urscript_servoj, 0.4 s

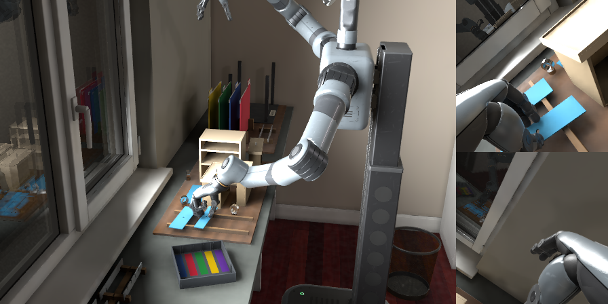R joints 88 80 -41 107 88 -98 47, 554 -248 647, 0 0 -100, 100 0 0, 96, tips 17 -13 122, 29 106 123, 6 107 125, -18 107 121. L joints 13 62 -59 110 5 -43 71, 489 225 44, 1 -1 -100, -99 12 -1, 17, tips 16 -30 123, 25 -62 125, 6 -65 124, -13 -40 59. Torso joints 719. Base. Camera 99 1905 967, 17 -91 -37, -98 -18 1
servoj([1.5364, 1.4003, -0.7153, 1.8613, 1.5347, -1.7104, 0.8224]) # right
rq_move(0) # right
set_thumb([0.017, -0.013, 0.122]) # right
set_index([0.029, 0.106, 0.123]) # right
set_middle([0.006, 0.107, 0.125]) # right
set_ring([-0.018, 0.107, 0.121]) # right
servoj([0.2342, 1.0906, -1.0334, 1.9259, 0.0948, -0.7505, 1.2362]) # left
rq_move(209) # left
set_thumb([0.016, -0.030, 0.123]) # left
set_index([0.025, -0.062, 0.125]) # left
set_middle([0.006, -0.065, 0.124]) # left
set_ring([-0.013, -0.040, 0.059]) # left
set_torso([0.719])
set_base([0.000, 0.000, 0.0000])

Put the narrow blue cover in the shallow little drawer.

servoj([1.5390, 1.3985, -0.7156, 1.8577, 1.5347, -1.7125, 0.8208]) # right
servoj([0.3042, 1.2447, -0.9998, 2.1257, 0.2490, -0.8442, 1.2229]) # left
rq_move(248) # left
set_thumb([0.017, -0.038, 0.121]) # left
set_index([0.025, -0.058, 0.123]) # left
set_middle([0.006, -0.061, 0.123]) # left
set_ring([-0.013, -0.041, 0.057]) # left
set_torso([0.718])
set_base([0.000, 0.000, 0.0003])
